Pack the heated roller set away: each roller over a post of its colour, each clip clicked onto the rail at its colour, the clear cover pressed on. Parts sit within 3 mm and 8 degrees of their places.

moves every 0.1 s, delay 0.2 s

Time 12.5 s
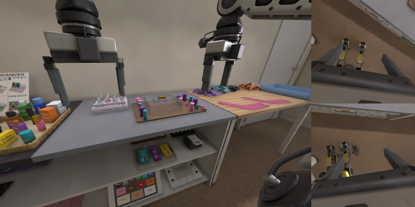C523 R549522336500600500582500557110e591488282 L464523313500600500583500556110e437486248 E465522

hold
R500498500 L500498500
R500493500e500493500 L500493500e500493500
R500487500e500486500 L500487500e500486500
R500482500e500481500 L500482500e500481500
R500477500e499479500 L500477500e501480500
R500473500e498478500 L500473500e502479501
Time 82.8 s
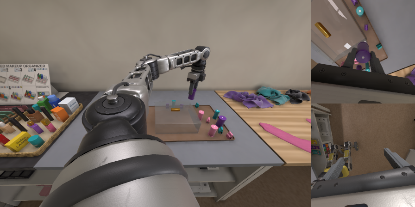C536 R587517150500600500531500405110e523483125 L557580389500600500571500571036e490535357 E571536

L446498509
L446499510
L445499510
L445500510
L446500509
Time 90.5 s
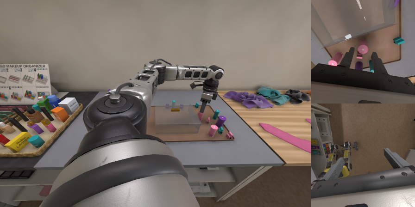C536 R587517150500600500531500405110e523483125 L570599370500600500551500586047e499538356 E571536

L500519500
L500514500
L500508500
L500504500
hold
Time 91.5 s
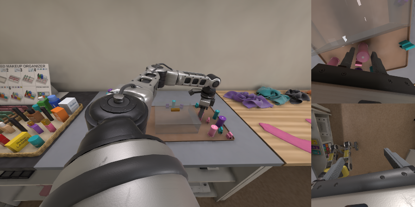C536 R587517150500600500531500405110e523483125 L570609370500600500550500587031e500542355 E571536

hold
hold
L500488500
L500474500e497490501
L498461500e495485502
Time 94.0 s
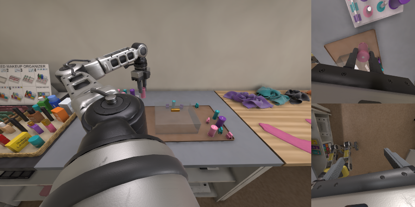C536 R587517150500600500531500405110e523483125 L482577388500600500550500586030e432536337 E571536

L445501510e488495485
L446502510
L445502510
L445502510500500501500
L446504510
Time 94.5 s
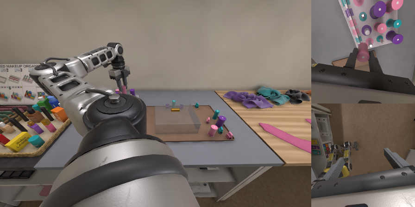C536 R587517150500600500531500405110e523483125 L449577394501600500550500586030e424533328 E571536

L449506510
L453507509
L464507507
L476507505
L489505503
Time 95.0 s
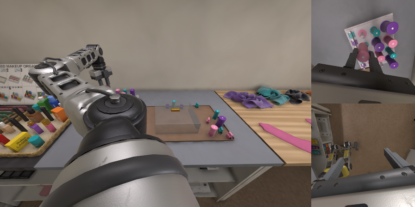C536 R587517150500600500531500405110e523483125 L423580399501600500550500586030e424532327 E571536

hold
hold
hold
L500508500
L500516500
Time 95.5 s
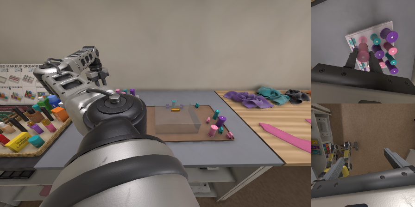C536 R587517150500600500531500405110e523483125 L417582401500600500550500586030e425533329 E571536

L500519500
L500520500
L500522500
L501524500
L501521500
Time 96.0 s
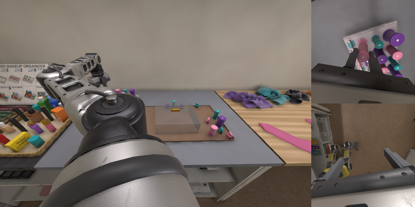C536 R587517150500600500531500405110e523483125 L417591401500600500550500586030e425536329 E571536

L501515500
L500508500
L500504501500500500510
L500502500500500500509
hold
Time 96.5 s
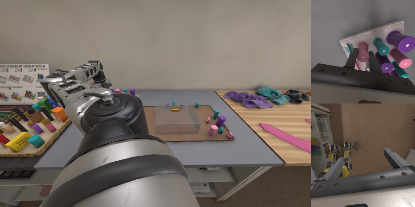C536 R587517150500600500531500405110e523483125 L417599401500600500550500586030e425541329 E571536

L500500500
hold
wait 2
L500489500
L501476500500501500500
L508466500500505500500
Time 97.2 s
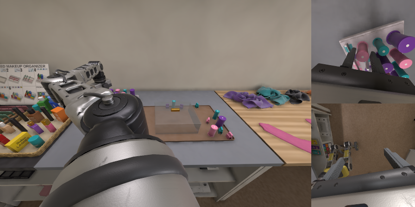C536 R587517150500600500531500405110e523483125 L417599401500600500550500586039e425541329 E571536

L518462500500509500495
L532467500500511500500
L544475500499512500500
L550484501499512500500
L553490502500512500500
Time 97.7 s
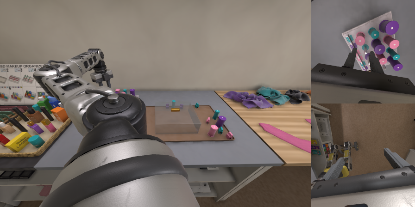C536 R587517150500600500531500405110e523483125 L425583401500600501560500580034e424534328 E571536

L553494501500512499500
L553496501500512499500
L553499501500512500500
L554500501500513500500
L554500501500513499500
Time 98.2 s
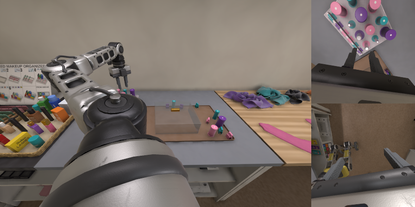C536 R587517150500600500531500405110e523483125 L453577401500600500576500565034e429532333 E571536

L553501501500512499500
L553502501500512500500
L553503501500512500500
L553505502500512500500
L553507502500512500500
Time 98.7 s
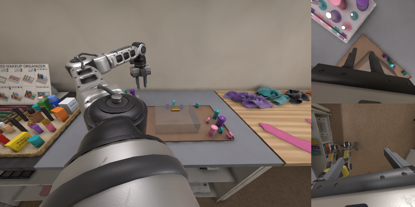C536 R587517150500600500531500405110e523483125 L482577401500600500589500545034e440532343 E571536

L553510501500513500500
L551512501500513499500
L550516501500512499500
L548521501500512500500
L542527501500512500500
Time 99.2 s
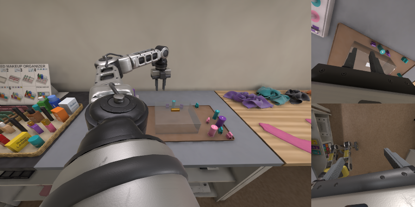C536 R587517150500600500531500405110e523483125 L511582401500600500597500522034e458534353 E571536

L534530501500511500500
L522526500501508500500
L513520500501505499500
L505511500500503499500
L501504500500501500500
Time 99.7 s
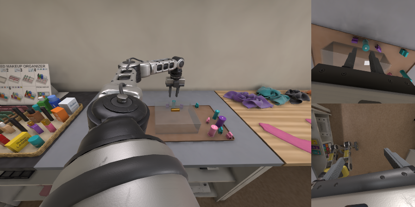C536 R587517150500600500531500405110e523483125 L531595401499600499600501503034e474538357 E571536

hold
hold
L500509500
L501518500
L501521500
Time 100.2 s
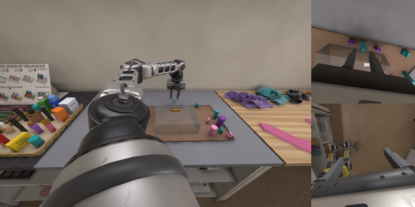C536 R587517150500600500531500405110e523483125 L533599401500600500600500500034e476539357 E571536

L501518500
L500513499
L500509499
L500504500
hold
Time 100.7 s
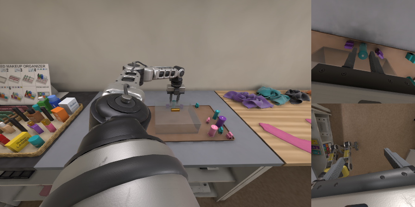C536 R587517150500600500531500405110e523483125 L533608401500600500600500500034e477541357 E571536

hold
L500500500500500500465
hold
hold
hold
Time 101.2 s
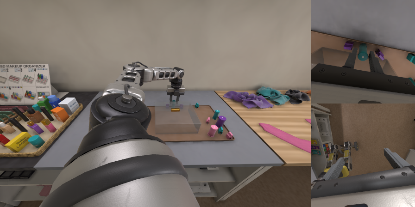C536 R587517150500600500531500405110e523483125 L533609401500600500600500500023e477541357 E571536

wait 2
L499488500
L498475501
L492462502
L485456502
L473458504
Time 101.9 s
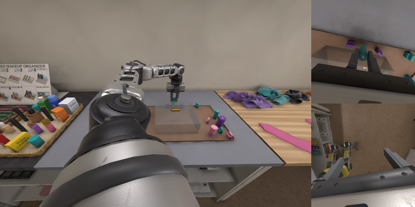C536 R587517150500600500531500405110e523483125 L532602401500600500600500500023e476540357 E571536

L462464505
L454472506
L449480507e468495491
L447488508e469498489
L446493508e470499489
